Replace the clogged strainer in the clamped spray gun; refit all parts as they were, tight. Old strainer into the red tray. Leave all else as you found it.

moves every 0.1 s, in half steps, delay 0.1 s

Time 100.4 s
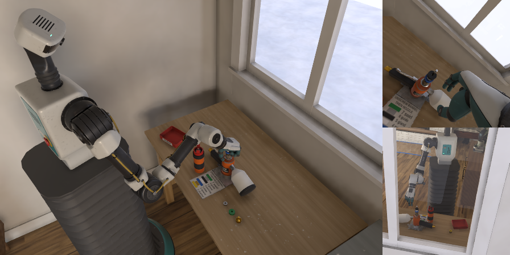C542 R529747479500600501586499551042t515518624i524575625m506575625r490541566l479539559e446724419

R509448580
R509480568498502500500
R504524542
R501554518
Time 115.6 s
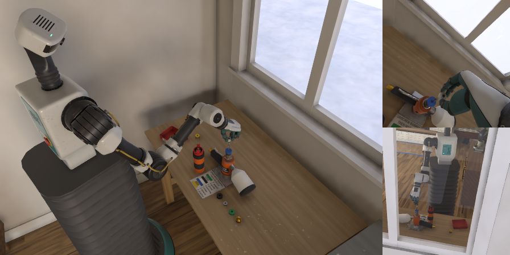C542 R531738495500600500587500550011t515533624i524561626m507558626r490543556l478542551e449720442

R494492490t500501500i499500500
R491490472t500501500
R484504443m500499500
R480526417
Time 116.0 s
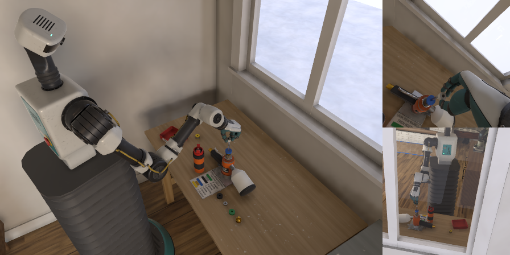C542 R530737493500600500587500550014t515531625i524562627m507559626r490543556l478542551e449721439

R476548401
R474560397t500502499
R476566401498500500500i500498499
R476568407t500503499
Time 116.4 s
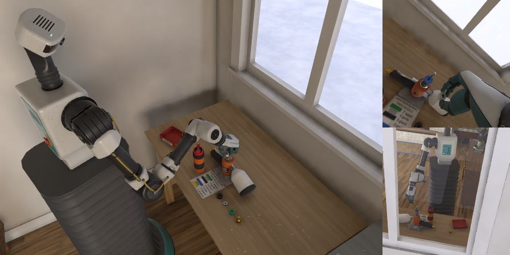C542 R527746475500600500587500550014t515531625i524562627m507558626r490543556l478542551e446724416

R478570409
R480572411i500495498m500498499r500497510l501497509
R480578411t501509498i499492498m499495498r500497509l501497508
R480582413t502515495i498490497m499492496r500499504l501499503
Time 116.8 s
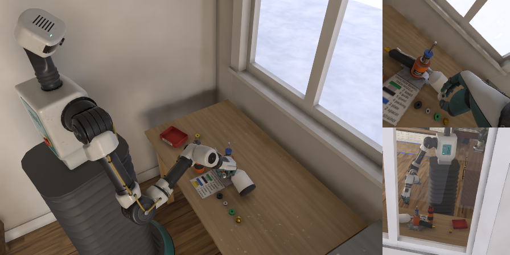C542 R522760456500600499587500550013t515532624i524561626m507558626r490542558l478541553e441721392

R482584417t503518494i498490497m499493497r500500497l501500498
R481586421t503516495m500496498r500500497
R483592429t502514496i497488496m500499500r500500497l500500498
R487598439t502512496i497490496r500500497l500500498
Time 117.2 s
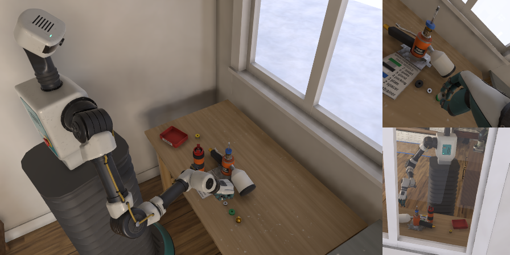C542 R519777439500600500587500550008t514534624i525561626m506552623r490540561l479539556e436715378

R490592460t502510497i498490497m500500501l500501498
R495580480t502508498i499491498m501501501r500501497l500501498
R498554496t502507499i498492498m501502501l500501498
R500528502t502505499l500501499
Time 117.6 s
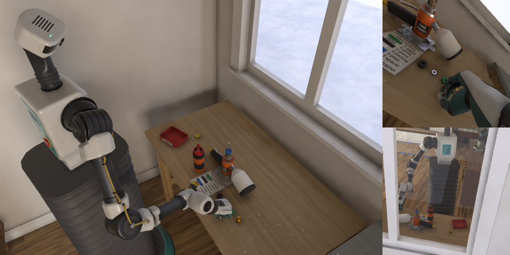C542 R517796429500600500587500550008t514534624i525562626m506554625r490541558l479540553e432718380

Rt501504499i498493498m500502501r500501500
Rt501503499i499494498r500501502l500500501
R498498502t501503499m500503501r500500503l500500502
Rt501503499m500502500r500499503l501499503
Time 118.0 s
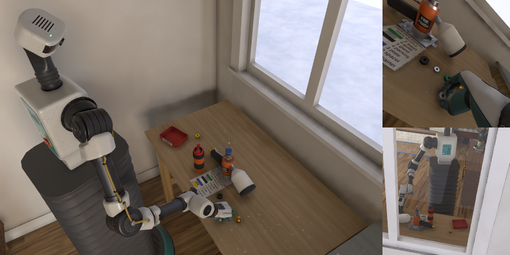C542 R517800429500600500587500550010t515533624i524562626m506555625r490542558l478541552e431719383

Rt501503499i499496499r500499503l501499503
Ri499496499
Rt501508498i499494498m500498499
R500498502t502512497i499492498m500496499r499501498l500501498
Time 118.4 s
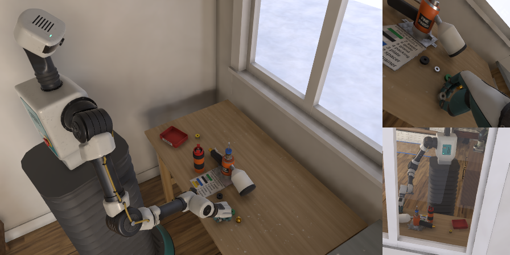C542 R517800430500600500587500550012t515532624i524561626m506556625r490541562l479540556e431719383

R502498504t502514496i498491497
Rm500497499r500500497
Rt502510497i498492497m500499499r500501497l500501498
Rt502507498i499493498
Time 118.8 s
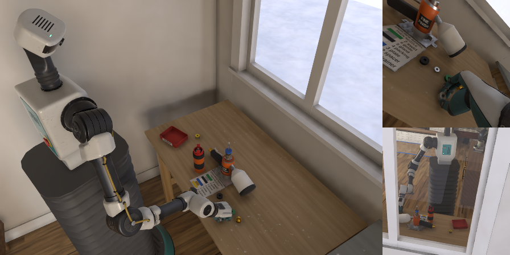C542 R517800430500600500587500550009t514533624i524561626m506555625r490541559l478541554e431719383

Rt502506498m500501500
Rt502505499i499495499
R498498502500498500500t500502500i499498500
R498498502500494500500t500499500i500501500
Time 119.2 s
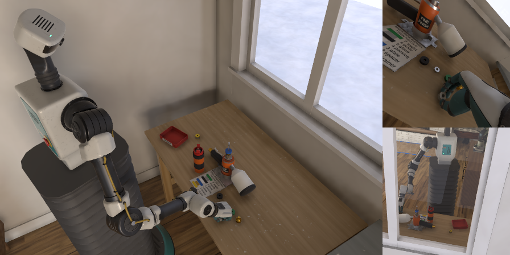C542 R517800430500600500587500550011t514533624i525561626m506556625r490542557l478542552e431719383

R500498502500494500500t500497500i500503500m500503500
R500496502500494500500t500495500i500505499m500505500
R500482502t500484500i499515499m500521500r500499504l500499503
R500464504t501488500i499512499m500518500
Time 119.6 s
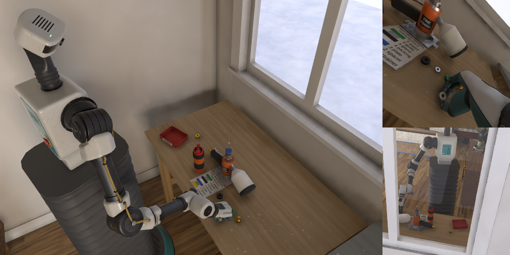C542 R517800430500600500585500553017t514530624i524565626m506558625r490542557l478542552e432719383

R501434516m500512500l501498505
R505410530i500501500r500500502
R510398550r500500502l501499503
R511402563500502502500r500500502l500500502
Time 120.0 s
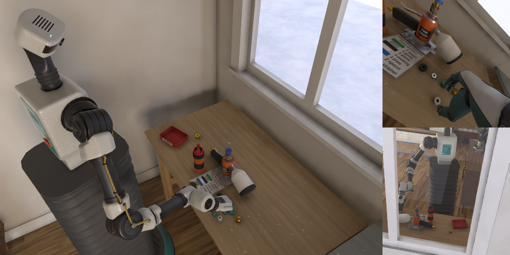C542 R518789433501600500585500553043t515518624i523576625m506576625r490541562l479539557e433715377

R515402575r500500502
R515408577498502500500r500500502l500500501
R517414581
R516416583500502500500r500499501
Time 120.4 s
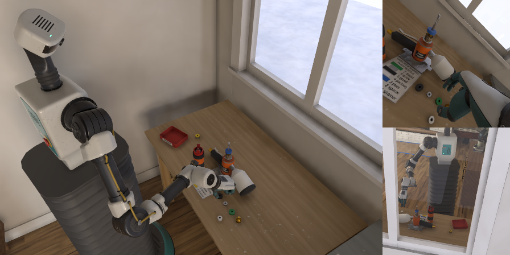C542 R520770446500600500585500552043t515517624i524576626m506576625r490541564l478539559e438716381

R518416589r500499501
R518420591
R518424593
R518428595500502500500
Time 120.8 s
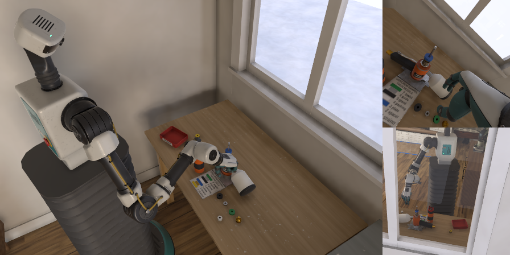C542 R524754463500600500586500551043t515517624i524576626m506576625r490540566l478539559e443722399

R520432597
R520440597
R518454597500502500500
R516476589
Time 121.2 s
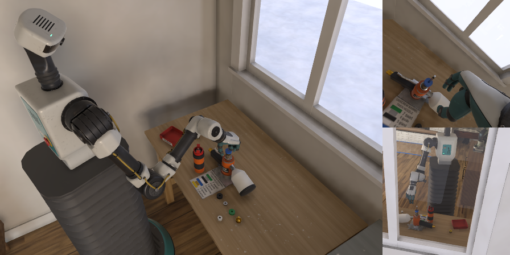C542 R528741482500600500586500551043t515517624i524576626m506576625r490540566l478539559e448723426

R511510565
R505544534
R499566512
R498570502
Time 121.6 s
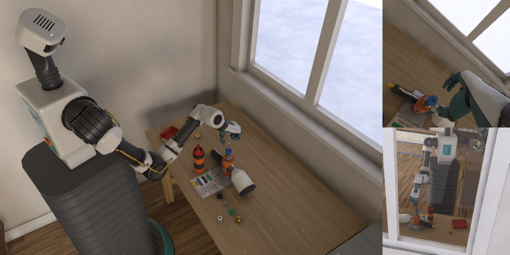C542 R531742495499600499587501550043t515517624i524576626m506576625r490540566l478539559e448721441

R496568498
R496558500
R496534502
R498514502
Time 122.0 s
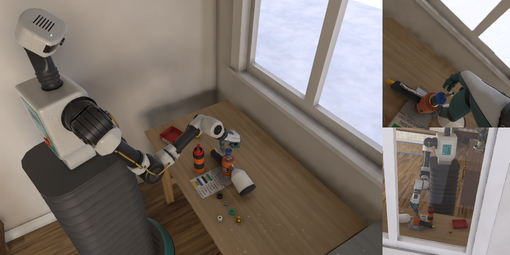C542 R531756495500600500587501550043t515517624i524576626m506576625r490540566l478539559e445722440

hold
hold
hold
hold
R496496500
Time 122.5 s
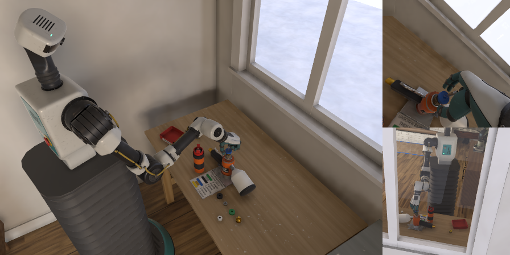C542 R531758495500600500587500550043t515517624i524576626m506576625r490540566l478539559e445722440

R496494498
hold
hold
R496496500
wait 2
Rt500512500i500488500m500489500
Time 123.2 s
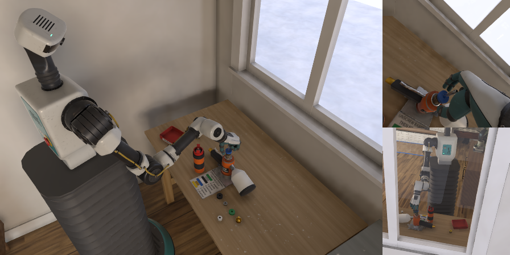C542 R531758495500600500587500550043t515517624i524576626m506576625r490540566l478539559e444723439

Rt500504500i500498500m500499500
Rt500503500i500496500m500497500
Rt500504500i500495500m500495500
Rt500504500i500494500m500495500
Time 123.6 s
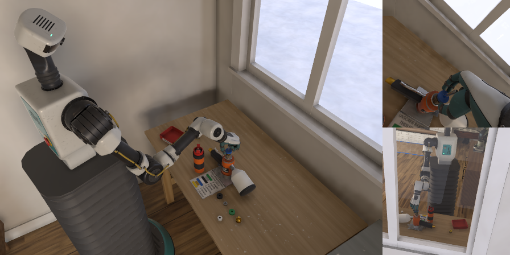C542 R531758495500600500587500550033t515523624i524571626m506572625r490540566l478539559e444723439

Rt500505500i500496500m500495500
Rt500503499i499497499m500499499
Rt501509497i499494498m500497498r500500498l500500498
Rt501514496i499492498m500495498r500500497l501500497
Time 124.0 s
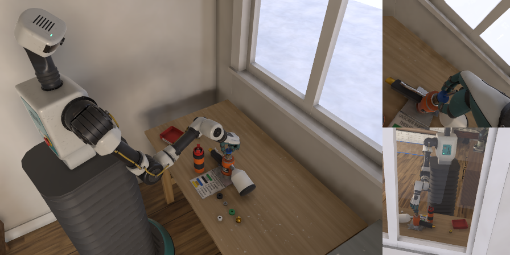C542 R531758495500600500587500550026t515525625i524567626m506567625r490540566l478539559e444723439

Ri499492498r500500497
R498494500t501514497r500500497l501501497
R498492500t501511498r500500497
R498474500t501509498i499494498m500497499r500500497l500500498
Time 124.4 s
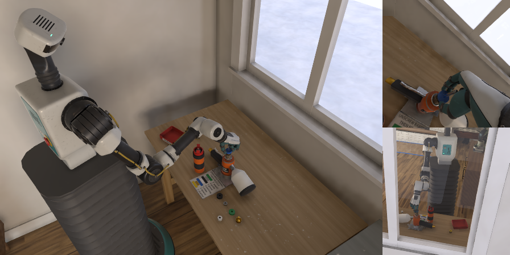C542 R531758495500600500587500550024t515527624i524566626m506566625r490540562l479539556e444723439

R498452500r500500497l500500498
R498426502l500501498
R496408502r500501498l500501498
R492408492
